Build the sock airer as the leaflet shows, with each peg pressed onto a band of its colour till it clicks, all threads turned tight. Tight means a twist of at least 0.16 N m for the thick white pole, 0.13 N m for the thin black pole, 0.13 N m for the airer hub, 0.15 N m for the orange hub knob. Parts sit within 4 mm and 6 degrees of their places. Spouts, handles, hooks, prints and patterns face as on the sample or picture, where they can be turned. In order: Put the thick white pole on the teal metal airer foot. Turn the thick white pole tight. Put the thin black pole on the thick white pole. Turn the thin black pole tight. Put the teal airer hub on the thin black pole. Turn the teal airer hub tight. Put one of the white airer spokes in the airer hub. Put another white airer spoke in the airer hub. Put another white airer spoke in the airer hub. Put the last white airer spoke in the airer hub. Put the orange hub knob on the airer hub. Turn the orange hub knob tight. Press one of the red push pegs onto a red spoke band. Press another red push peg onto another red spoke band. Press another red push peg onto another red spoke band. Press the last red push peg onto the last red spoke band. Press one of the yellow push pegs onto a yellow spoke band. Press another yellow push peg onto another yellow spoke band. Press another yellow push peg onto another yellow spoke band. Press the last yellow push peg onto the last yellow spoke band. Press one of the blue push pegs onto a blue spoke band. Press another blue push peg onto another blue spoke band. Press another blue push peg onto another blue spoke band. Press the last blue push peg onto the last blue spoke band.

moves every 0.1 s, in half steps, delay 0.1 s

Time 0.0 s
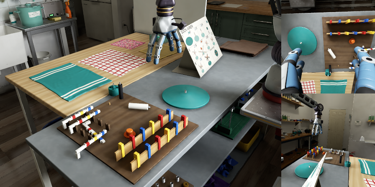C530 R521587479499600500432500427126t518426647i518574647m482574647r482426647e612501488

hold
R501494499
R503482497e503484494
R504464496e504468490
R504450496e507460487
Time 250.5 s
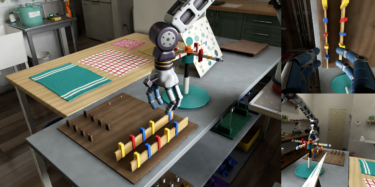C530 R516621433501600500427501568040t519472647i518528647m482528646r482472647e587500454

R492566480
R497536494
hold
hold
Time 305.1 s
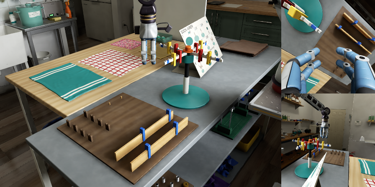C530 R506597486500600500499500400040t518472646i518528646m482528646r482472646e591494479

R528606432499426501500
R541606442499434501500
R550604453499440501500
R551592466500450500500
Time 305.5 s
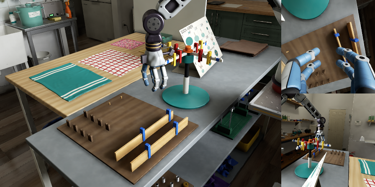C530 R511619471500600500551500414040t518472646i518528646m482528646r482472646e586498472

R545574477500462500500
R533546487500478500500
R516520496
R503504500499498499500
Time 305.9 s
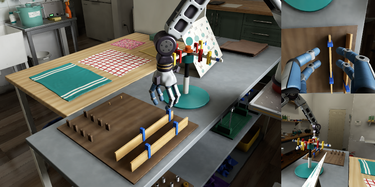C530 R521635466500600501573500432040t518472646i518528646m482528646r482472646e583501469

hold
R500500500500500500500
R501504499t500503500i500497500m500497500r500503500
R501512499t500505500i500496500m500496500r500505500
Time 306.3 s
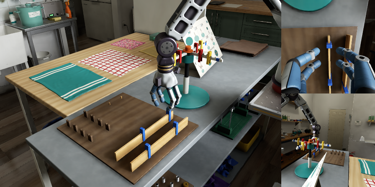C530 R521635466500600500574500432040t518472646i518528646m482528646r482472646e583501469

R501524499499500501500i500496500m500496500
R501534499t500504500i500496500m500496500r500504500
R503536500t500504500i500496500m500496500r500504500
R503530500t500504500i500496500m500496500r500504500
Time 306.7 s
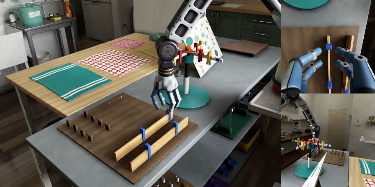C530 R521640465500600500574500432031t518477646i518524646m482524646r482477646e580503469

R503520500t500504500i500496500m500496500r500504500
R500512500t500504500i500496500m500496500r500504500
Rt500504500i500496500m500496500r500504500
R500502500t500504500i500496500m500496500r500504500
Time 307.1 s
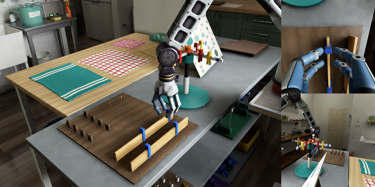C530 R522645465500600500574500432021t518482646i518519646m482519646r482482646e578506469

R500502500t500504500i500496500m500496500r500504500
R500502500t500499500i500501500m500496500r500504500
R500504500t500499500i500501500m500496500r500504500
Rm500496500r500504500
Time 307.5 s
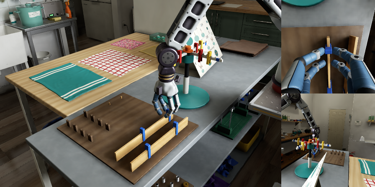C530 R522645465499600500574500432016t518485647i518517647m482515646r482486646e578506469

R500492500t500506498i500492497m500493497r500507497
R500470500t500520491i500472487m500476487r500525486
R500444500t500530483i500458474m500463474r500537473
R500420500t500533479i500455469m500463472r500537471
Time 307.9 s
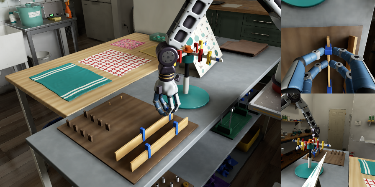C530 R522643465500600500574500432013t518486646i518515646m482506643r482495643e579505469

R500396503r500536472
R500378506500502500500t500532480r500535473
R500368511
R499366518
